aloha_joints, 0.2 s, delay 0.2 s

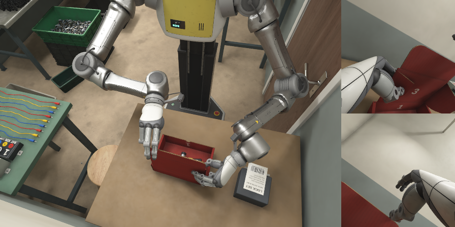R joints 60 31 -72 107 -21 -75 90, 706 36 1190, 75 14 -65, 64 11 76, 65, tips 12 10 134, 25 91 135, 7 91 135, -11 43 71. L joints 24 42 -27 102 66 -34 54, 690 171 1019, 6 -88 -47, -100 -7 0, 3, tips 16 -33 133, 26 -52 135, 9 -53 135, -11 -47 60. Torso joints 846. Base. Camera 925 203 1808, -49 -21 -84, -28 96 -7
[0.412, 0.736, -0.473, 1.774, 1.157, -0.595, 0.941, 0.03, 0.016, -0.033, 0.133, 0.026, -0.052, 0.135, 0.009, -0.053, 0.135, -0.011, -0.047, 0.060, 1.052, 0.538, -1.263, 1.869, -0.372, -1.312, 1.568, 0.62, 0.012, 0.010, 0.134, 0.025, 0.091, 0.135, 0.007, 0.091, 0.135, -0.011, 0.043, 0.071, 0.846, 0.000, 0.000, 0.000]

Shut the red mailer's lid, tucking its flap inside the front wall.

[0.409, 0.731, -0.477, 1.772, 1.150, -0.593, 0.940, 0.00, 0.007, -0.057, 0.125, 0.022, -0.043, 0.130, 0.005, -0.042, 0.129, -0.011, -0.046, 0.060, 1.142, 0.272, -1.266, 1.587, -0.337, -1.475, 1.570, 0.62, 0.012, 0.010, 0.134, 0.025, 0.092, 0.135, 0.007, 0.091, 0.135, -0.011, 0.043, 0.071, 0.847, 0.000, 0.000, 0.000]
